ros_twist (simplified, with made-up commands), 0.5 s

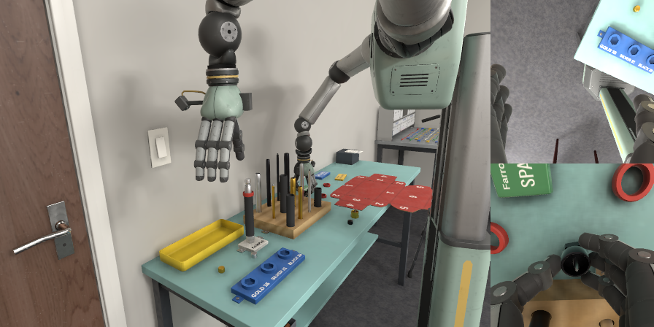R 385 -434 1, -1 0 -100, -95 31 1, 25, tips 0 -19 144, 23 16 145, 0 23 147, -23 16 145. L 407 418 368, 0 0 -100, 0 -100 0, 126, tips 0 76 145, 23 -74 147, 0 -74 147, -23 -74 147. Base. Camera 174 978 524, 32 -91 -26, -95 -32 -4

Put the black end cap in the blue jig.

right_twist: {linear: {x: -0.062, y: 0.081, z: 0.224}, angular: {x: 0.00, y: 0.00, z: -0.03}}
right_gripper: {position: 0.010}
right_thumb: {thumb_x: 0.000, thumb_y: 0.000, thumb_z: 0.000}
right_index: {index_x: 0.000, index_y: -0.004, index_z: 0.000}
right_middle: {middle_x: 0.000, middle_y: -0.003, middle_z: -0.001}
right_ring: {ring_x: 0.000, ring_y: -0.004, ring_z: 0.000}
left_twist: {linear: {x: -0.001, y: 0.000, z: 0.000}, angular: {x: 0.00, y: 0.00, z: 0.00}}
left_gripper: {position: 0.126}
left_thumb: {thumb_x: 0.000, thumb_y: 0.000, thumb_z: 0.000}
left_index: {index_x: 0.000, index_y: 0.000, index_z: 0.000}
left_middle: {middle_x: 0.000, middle_y: 0.000, middle_z: 0.000}
left_ring: {ring_x: 0.000, ring_y: 0.000, ring_z: 0.000}
cmd_vel: {linear: {x: 0.000, y: 0.000}, angular: {z: 0.000}}
